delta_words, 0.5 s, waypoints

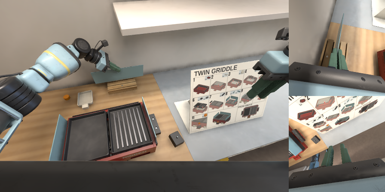R 327 254 220, 0 100 1, 100 0 0, 21. L -152 414 546, 67 71 22, 26 7 -96, 2. Base. Head 0 50. Camera 547, 0 77 64, 100 0 0

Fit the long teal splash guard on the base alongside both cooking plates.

R right 0 tipaway 0 L left 28 up 47 near 191 tipnear 3 ccw 1 tipright 1 close 2 B500500500 E500500
